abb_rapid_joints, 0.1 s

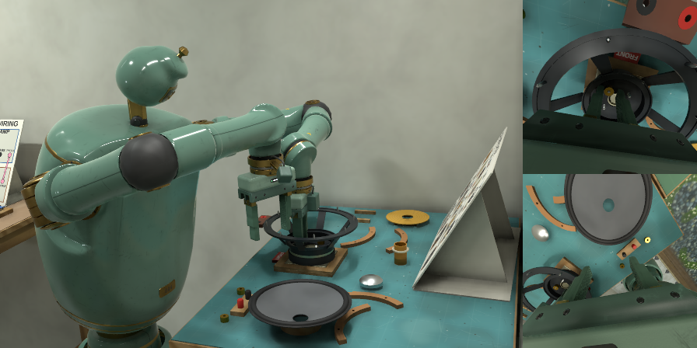R joints 126 15 -93 102 -104 106 -104, 453 -7 165, 0 0 -100, -39 -92 0, 68. L joints 114 51 -98 130 125 -103 -59, 418 190 64, 0 0 -100, -16 99 0, 22. Torso joints 190. Base. Camera 1062 -1049 616, -49 83 -27, 87 49 -7
T_ROB_R: MoveAbsJ [126.3,14.9,-93.4,102.3,-103.9,106.2,-104.2], vmax, fine, tool0;
T_ROB_R: g_MoveTo 68.0;
T_ROB_L: MoveAbsJ [114.0,50.8,-98.5,130.3,124.7,-102.8,-59.5], vmax, fine, tool0;
T_ROB_L: g_MoveTo 22.4;
Set_torso [190.0];
Set_base [0.0,0.0,0.0];

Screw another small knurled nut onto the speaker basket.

T_ROB_R: MoveAbsJ [126.3,14.9,-93.5,102.2,-103.9,106.2,-104.2], vmax, fine, tool0;
T_ROB_L: MoveAbsJ [118.9,51.2,-98.1,126.5,131.2,-105.3,-57.0], vmax, fine, tool0;
Set_base [0.0,0.1,0.0];
